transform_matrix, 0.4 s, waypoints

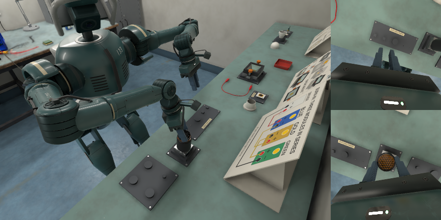R 458 35 121, 28 18 -94, 55 -84 0, 49. L 353 272 158, 34 5 -94, 14 -99 0, 18. Base. Camera 728 -381 671, -49 57 -66, 77 63 -3
right matrix: 0.788 0.548 0.281 0.458 0.517 -0.836 0.182 0.035 0.335 0.002 -0.942 0.121; gripper: 0.049
left matrix: 0.932 0.136 0.335 0.353 0.126 -0.991 0.051 0.272 0.339 -0.005 -0.941 0.158; gripper: 0.018
base: 0.000 0.000 0.000

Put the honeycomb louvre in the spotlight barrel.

right matrix: 0.786 0.548 0.286 0.458 0.516 -0.837 0.182 0.035 0.340 0.005 -0.941 0.119; gripper: 0.047
left matrix: 0.932 0.135 0.336 0.353 0.126 -0.991 0.050 0.272 0.339 -0.005 -0.941 0.158
